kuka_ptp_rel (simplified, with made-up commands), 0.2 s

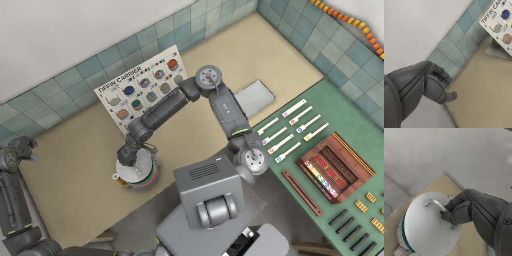R joints 93 27 -102 111 90 -43 0, 412 52 1011, -2 -2 -100, 10 99 -2, 0, tips 14 36 104, 21 43 106, 4 38 104, -10 38 102, -21 44 90. L joints 85 47 -67 73 81 -70 -1, 653 273 1130, 0 0 -100, -91 43 0, 24, tips 13 -21 104, 17 -57 105, 4 -58 105, -10 -58 102, -23 -60 92. Torso joints 779. Base. Camera 58 63 2026, 26 -26 -93, -71 -71 0

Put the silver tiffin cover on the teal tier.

R: PTP_REL {A1 -0.50, A2 -0.18, A3 -0.33, A4 -0.20, A5 -0.43, A6 0.16, A7 0.05}
R: GRIP(0.5)
L: GRIP(24.3)
